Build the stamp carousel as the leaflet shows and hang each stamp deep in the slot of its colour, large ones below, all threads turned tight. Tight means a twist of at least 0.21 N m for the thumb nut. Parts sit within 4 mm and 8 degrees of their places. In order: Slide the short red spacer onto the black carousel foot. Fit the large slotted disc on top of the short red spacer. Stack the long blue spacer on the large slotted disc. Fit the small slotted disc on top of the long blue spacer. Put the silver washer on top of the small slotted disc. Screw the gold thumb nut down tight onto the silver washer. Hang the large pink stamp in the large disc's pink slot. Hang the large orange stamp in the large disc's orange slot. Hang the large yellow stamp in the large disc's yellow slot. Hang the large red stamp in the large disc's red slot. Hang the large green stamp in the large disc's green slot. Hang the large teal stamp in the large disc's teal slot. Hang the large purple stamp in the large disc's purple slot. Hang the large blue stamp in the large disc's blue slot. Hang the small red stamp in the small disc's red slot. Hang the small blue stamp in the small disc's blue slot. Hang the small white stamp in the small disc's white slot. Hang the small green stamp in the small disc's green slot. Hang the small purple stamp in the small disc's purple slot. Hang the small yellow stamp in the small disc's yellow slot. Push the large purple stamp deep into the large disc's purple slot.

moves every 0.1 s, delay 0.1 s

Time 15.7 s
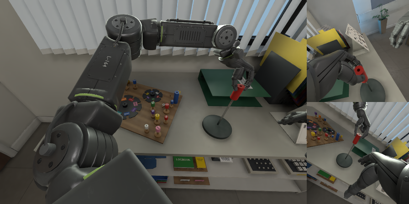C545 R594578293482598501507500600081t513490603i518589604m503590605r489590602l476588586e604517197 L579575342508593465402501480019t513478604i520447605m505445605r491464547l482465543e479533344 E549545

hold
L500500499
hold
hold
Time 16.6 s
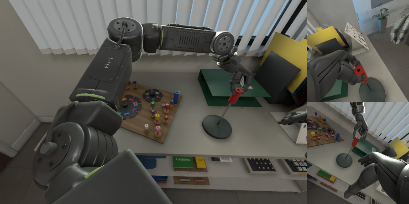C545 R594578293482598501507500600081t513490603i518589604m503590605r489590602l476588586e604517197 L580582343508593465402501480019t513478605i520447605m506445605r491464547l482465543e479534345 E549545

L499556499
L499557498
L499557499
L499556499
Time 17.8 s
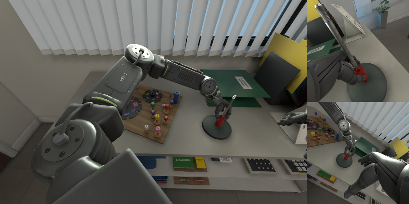C545 R594579293482598501507500600081t513490603i518589604m503590605r489590602l476588586e604517197 L580621342507594465402500479019t513478605i520447605m506445605r491464547l482465543e485553346 E549545

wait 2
Lt501492498i499504499m499504499
Lt499500500i500501500m500501500
L499498499t500501500i500499500m500499500
L499496499t500501500i500498500m501498500
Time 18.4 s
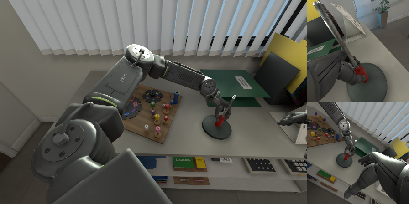C545 R594579293482598501507500600081t513490603i518589604m503590605r489590602l476588586e604517197 L580622343507594465402500479021t513479605i520447606m506445605r491464547l482465543e485553346 E549545

L498486503500499500500t500501500i500497500m500497500
L495474509500498500500t500502500i500497500m500497500
L486462516500497500500t500507500i500491500m500492500r500501503l500500502
L474456522500497500500t500511500i500486500m500488500l500501502
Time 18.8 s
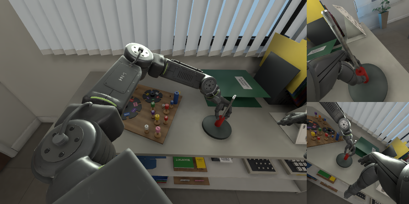C545 R594579293482598501507500600081t513490603i518589604m503590605r489590602l476588586e604517197 L579619344508594465402500479026t513481605i520443606m506442606r491464547l482465543e483552346 E549545

L459460524499497500500t500509500i500489500r500502506l501502505e457483503
L446469524499497500500m499495500r500500504l500501503
L437482522499497500500t500501500r500500502
L432492519499496500500r500500502l500500501
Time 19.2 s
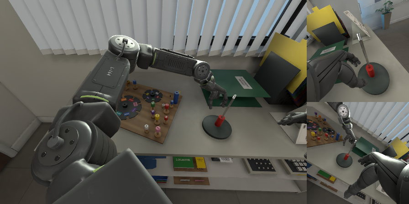C545 R594578293482598501507500600081t513490603i518589604m503590605r489590602l476588586e604517197 L569606351509593466403500475048t513491605i520431606m506431606r491466552l482467547e472546347 E549545

L429500517r500501503l500500501
L429505515499496501500
L428508515500497501500l500500501
L428509514499497501500l501500501
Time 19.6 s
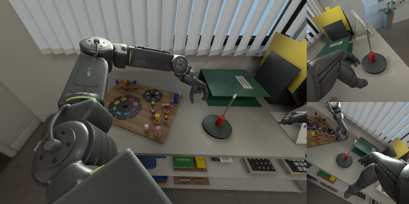C545 R594578293482598501507500600081t513490603i518589604m503590605r489590602l476588586e604517196 L549604357511593466404501471048t513491605i520431606m505431606r491467555l481467548e451547346 E549545

L428510514500497501500
L428511514499497500500l501500501
L429511514500496500500
L428511514499496501500
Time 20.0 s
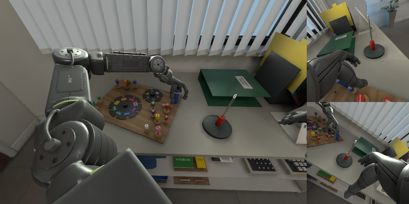C545 R594578293482598501507500600081t513490603i518589604m503590605r489590602l476588586e604517197 L527607362512593466405501468048t513491605i520431606m505431606r491467556l482467549e433553339 E549545

L429510513
L428510513499497501500e462515468
L428511514500497500500e466517469
L428511514500496500500e470517470
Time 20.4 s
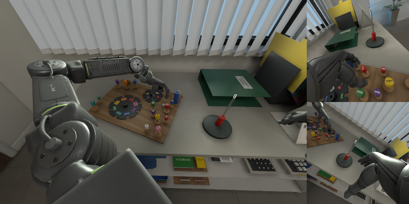C545 R594578293482598501507500600081t513490603i518589604m503590605r489590602l476588586e604517197 L505611366513593466407500464048t513491605i520431606m505431606r491467556l482467549e419558330 E549545

L429512514500496500500e474515471
L429512514e479515474
L429514513499497501500e483513477
L431516513499497501500e487511481
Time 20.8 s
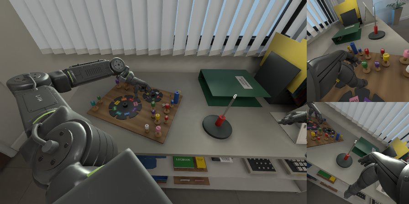C545 R594578293482598501507500600081t513490603i518589604m503590605r489590602l476588586e605518197 L484614371516593467408501460048t513491605i520431606m505431606r491467556l482467549e410563321 E549545

L438519511499497501500e491507487
L448520509500497501500
L462520507
L474518504500498501500
